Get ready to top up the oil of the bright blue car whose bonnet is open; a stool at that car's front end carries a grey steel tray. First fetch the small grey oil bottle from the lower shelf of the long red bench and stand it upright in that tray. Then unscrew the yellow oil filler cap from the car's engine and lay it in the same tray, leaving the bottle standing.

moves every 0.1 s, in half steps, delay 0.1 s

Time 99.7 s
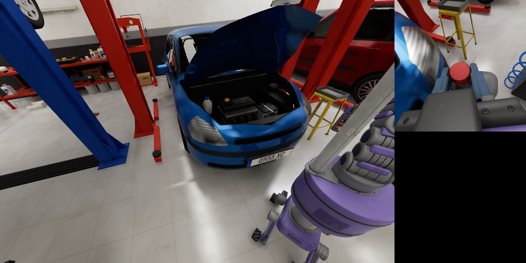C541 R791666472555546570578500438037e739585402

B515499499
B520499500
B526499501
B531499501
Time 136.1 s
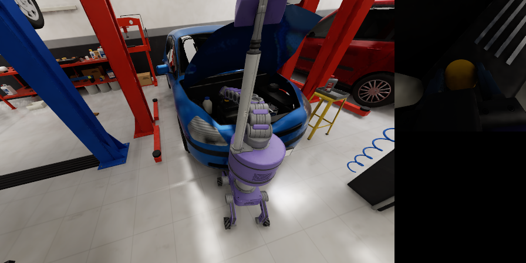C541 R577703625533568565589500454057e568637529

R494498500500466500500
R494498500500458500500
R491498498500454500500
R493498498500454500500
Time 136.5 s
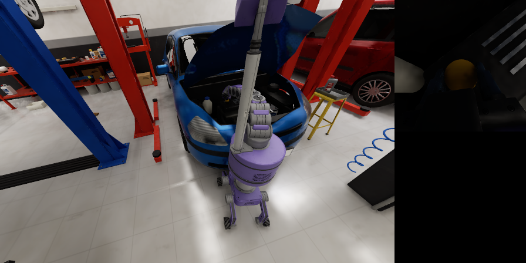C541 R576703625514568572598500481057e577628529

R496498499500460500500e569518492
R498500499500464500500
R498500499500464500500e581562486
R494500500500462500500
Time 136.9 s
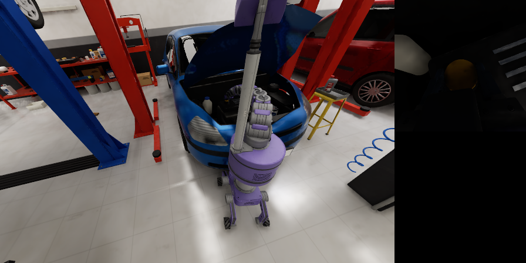C541 R576703625492568572599500511057e593634526

R491500498500460500500e560590492
R491500498500460500500e540584501
R491498498500460500500e524582510
R491500498500466500500e511564516
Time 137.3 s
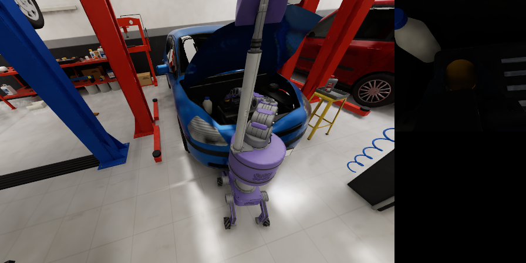C541 R575703625474569568593500536057e602645524

R491500498502474499500e502540520
R493498498502484501500e500526515
hold
hold
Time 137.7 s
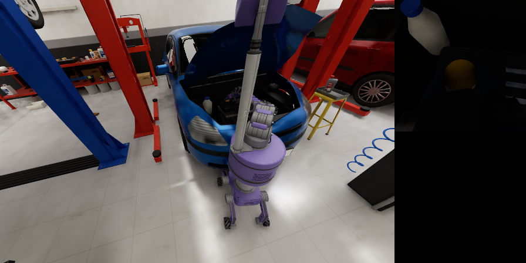C541 R575703625461569561584500554057e605653527

R499496496500500500500
hold
hold
hold
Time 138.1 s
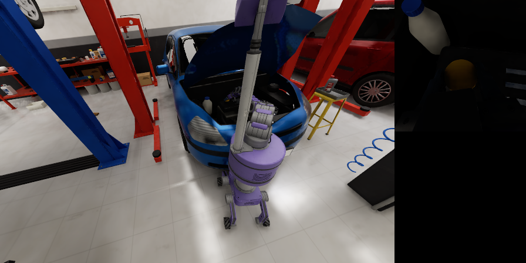C541 R575703625461569561584500554057e605653527

R497496497500500500512
hold
hold
hold
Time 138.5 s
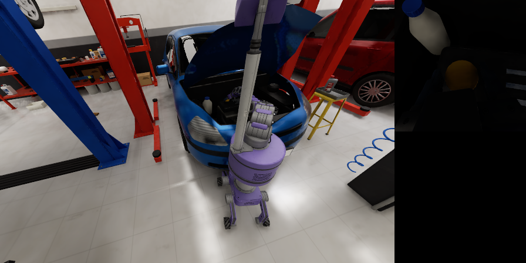C541 R574702625461569561584500554069e605653527

hold
R499498498500506500500
R498498499502516501500
R498498499500526500500e487460491
R502496499500536500500e472456496
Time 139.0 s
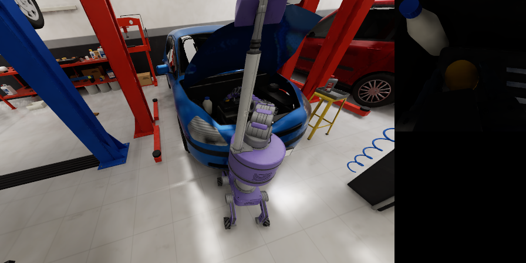C541 R574703625465568564588500547069e604647526

R504496499500542500500
R504496499501544498500
R506496498501546498500e421436515
R501490498500544500500e420458511
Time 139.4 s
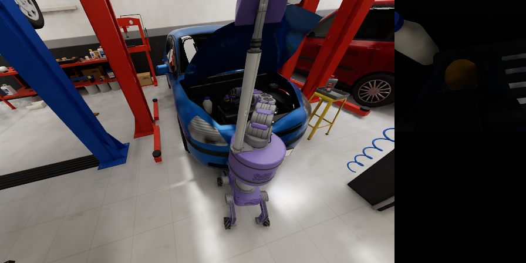C541 R575704625483569571597500523069e595636527

R501492496500540500500e420470513
R498492499500542500500e422486513
R502496499499546498500e426510510
R504496499499548498500
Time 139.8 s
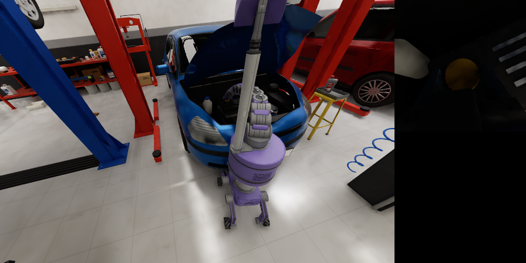C541 R575703625505568573600501493069e580628528

R506494498501546498500
R506494498501540498500
R506496498499532498460
R505498496499520498460
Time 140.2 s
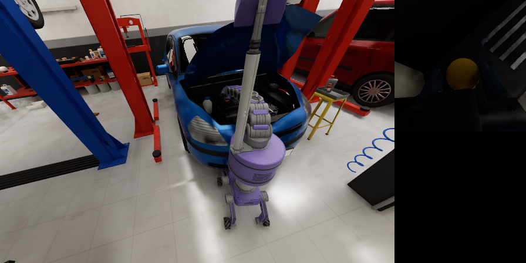C541 R576703625527568568593501462069e568633529

R501498498500508500460
R496498499500502500460
R496498499500500500490
R496498499500494500490
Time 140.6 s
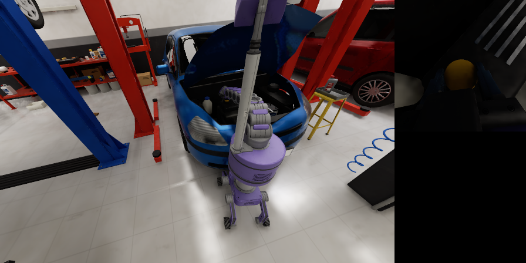C541 R577703625534568565589500453056e566636530

R494498500500484500490
R494496500500472500500
R491496498500464500500
R491496498500458500500
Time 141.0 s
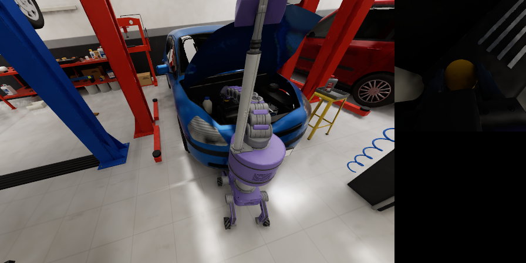C541 R577703625524568569594500467056e571630529

R491496498500454500500
R491494498500454500500
R493494498500460500500
R496494499500464500500
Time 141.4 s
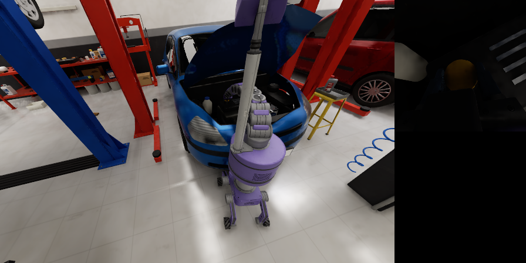C541 R576703625500568573600500499056e584628528

R496496499500464500500
R493494498500462500500e572572489
R491494498501460502500e562580492
R489492499501458502500e548588500
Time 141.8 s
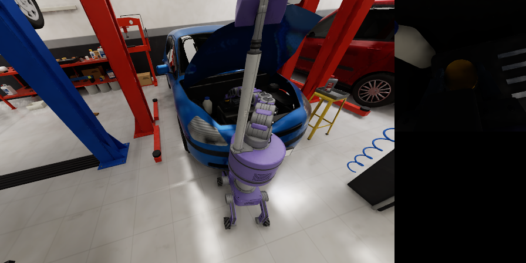C541 R575702625484569571597499522056e596636525

R491494498501458502500e533586505
R493498496501466502500e516568512
R494498495500476500500e504542513
R497496497502488499500
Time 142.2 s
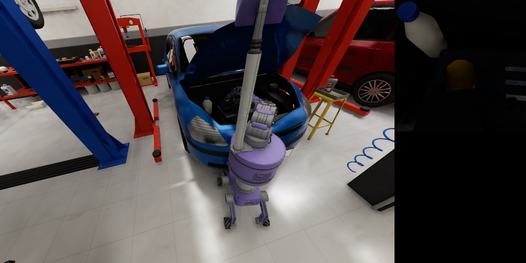C541 R574702625464568563587500549056e604651526

R497498497500496500500
hold
hold
R497482497e505470503
